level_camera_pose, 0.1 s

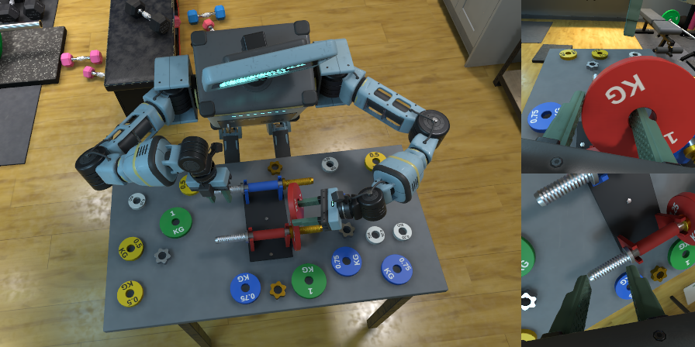R -143 1115 547, 23 97 -11, 96 -24 -11, 40. L 75 1125 501, -95 32 2, 8 16 98, 51. Base. Camera 2151, -2 87 49, 100 2 0
R464779387523597489596476489040 L519781375405532502508516598051 B500500500

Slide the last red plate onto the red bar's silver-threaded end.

R466775386515597479599484498040 L512782372402520498500511599041
